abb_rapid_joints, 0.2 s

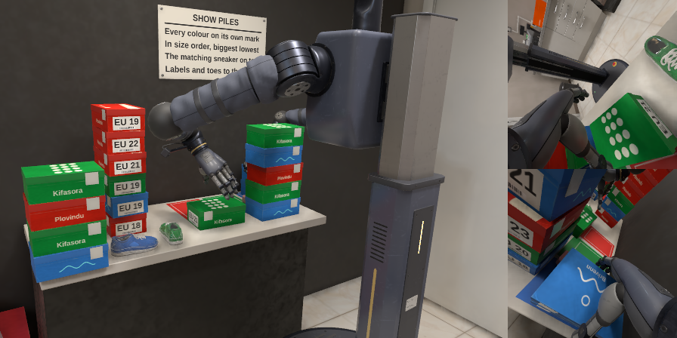R joints 64 24 -74 52 101 -66 -73, 615 -130 118, 0 -5 -100, 2 100 -5, 96, tips 16 -26 115, 21 118 116, 4 119 118, -12 118 115, -27 113 96. L joints 56 42 -74 83 103 -93 -151, 447 189 122, 9 -41 -91, 100 2 9, 96, tips 15 25 116, 21 -119 116, 4 -119 118, -12 -120 114, -28 -114 95. Torso joints 655. Base. Camera -664 855 508, 78 -57 -23, -58 -81 4
T_ROB_R: MoveAbsJ [63.7,24.3,-73.7,52.2,101.3,-65.8,-73.0], vmax, fine, tool0;
T_ROB_R: g_MoveTo 96.0;
T_ROB_R: Set_thumb [15.7,-25.8,115.3];
T_ROB_R: Set_index [20.9,118.2,116.0];
T_ROB_R: Set_middle [4.0,118.5,117.9];
T_ROB_R: Set_ring [-12.2,117.8,115.1];
T_ROB_R: Set_little [-27.1,113.2,95.6];
T_ROB_L: MoveAbsJ [56.4,42.4,-74.1,82.9,103.3,-93.2,-151.4], vmax, fine, tool0;
T_ROB_L: g_MoveTo 96.0;
T_ROB_L: Set_thumb [14.7,25.5,116.0];
T_ROB_L: Set_index [21.0,-118.6,116.2];
T_ROB_L: Set_middle [4.4,-118.9,117.7];
T_ROB_L: Set_ring [-12.0,-120.0,113.9];
T_ROB_L: Set_little [-27.5,-113.6,95.3];
Set_torso [655.1];
Set_base [0.0,0.0,0.0];

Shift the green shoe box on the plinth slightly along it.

T_ROB_R: MoveAbsJ [65.2,25.7,-74.0,55.2,101.2,-66.8,-70.6], vmax, fine, tool0;
T_ROB_R: Set_thumb [14.5,-25.4,115.2];
T_ROB_R: Set_index [20.8,119.0,115.5];
T_ROB_R: Set_middle [4.1,118.8,117.6];
T_ROB_R: Set_ring [-12.1,120.0,114.1];
T_ROB_R: Set_little [-28.3,116.6,93.3];
T_ROB_L: MoveAbsJ [56.8,39.3,-74.7,78.1,102.3,-94.0,-154.3], vmax, fine, tool0;
T_ROB_L: Set_thumb [15.1,25.7,115.4];
T_ROB_L: Set_index [21.0,-118.6,116.0];
T_ROB_L: Set_middle [4.5,-118.8,117.6];
T_ROB_L: Set_ring [-11.9,-119.4,113.8];
T_ROB_L: Set_little [-28.2,-116.4,92.5];
